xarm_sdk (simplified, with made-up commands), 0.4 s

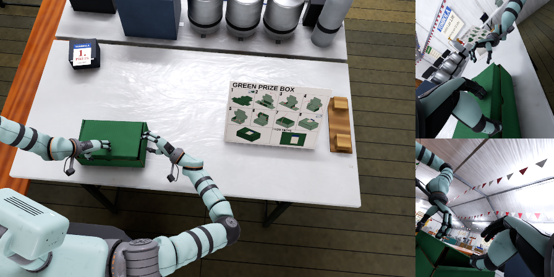R 501 -146 901, 22 89 -39, 47 26 85, 39, tips 13 11 104, 17 62 104, 4 62 105. L 445 18 888, 4 -6 -100, -61 79 -7, 57, tips 13 -5 104, 17 -75 105, 4 -74 105. Base. Camera 8 -403 2111, 40 2 -91, 9 -100 2
right.set_servo_cartesian([501.2, -145.6, 901.5, 114.8, -21.2, 157.0])
right.set_gripper_position(413)
right.move_thumb(12.5, 10.6, 104.0)
right.move_index(17.4, 62.4, 103.9)
right.move_middle(3.5, 62.4, 104.5)
left.set_servo_cartesian([445.2, 17.8, 888.2, -176.0, -0.1, -142.0])
left.set_gripper_position(602)
left.move_thumb(12.6, -4.6, 104.3)
left.move_index(17.4, -75.0, 105.1)
left.move_middle(3.7, -73.5, 104.9)
base.move(0.0, 0.0, 0.0)

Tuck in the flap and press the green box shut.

right.set_servo_cartesian([496.9, -163.4, 929.9, 114.7, -21.2, 157.1])
right.set_gripper_position(301)
right.move_thumb(12.6, 18.7, 104.7)
right.move_index(17.4, 59.4, 105.5)
right.move_middle(3.5, 59.4, 105.5)
left.set_servo_cartesian([441.8, 21.0, 877.9, -184.2, -0.1, -142.0])
left.set_gripper_position(593)
left.move_thumb(12.6, -4.7, 104.3)
left.move_index(17.5, -73.4, 105.3)
left.move_middle(3.7, -73.3, 104.9)
base.move(-0.1, 0.1, 0.0)
